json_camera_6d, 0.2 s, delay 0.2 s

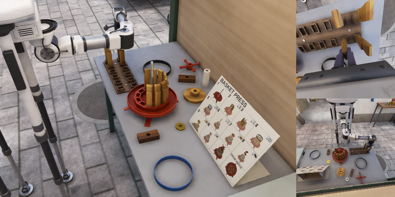R -172 -334 1816, 0 77 64, -36 -59 72, 11. Base. Camera 1798, -1 -77 -64
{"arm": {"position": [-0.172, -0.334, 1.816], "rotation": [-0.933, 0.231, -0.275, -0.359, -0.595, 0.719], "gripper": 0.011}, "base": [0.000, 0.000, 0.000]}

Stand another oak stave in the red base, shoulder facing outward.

{"arm": {"position": [-0.171, -0.363, 1.784], "rotation": [-0.945, 0.211, -0.249, -0.326, -0.602, 0.729], "gripper": 0.000}, "base": [0.000, 0.000, 0.000]}
